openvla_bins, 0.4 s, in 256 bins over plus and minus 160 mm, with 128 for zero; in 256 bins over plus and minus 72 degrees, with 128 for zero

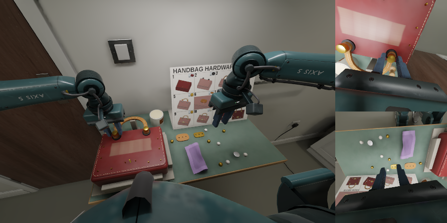R 187 37 417, 0 74 68, -94 24 -26, 30. L -205 80 454, 0 73 68, -98 12 -14, 30. Base. Head -10 43. Camera 483, 0 -73 -68

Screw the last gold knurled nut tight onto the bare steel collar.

128 128 128 128 128 128 69 128 128 128 128 146 145 1 128 128 128 128 128
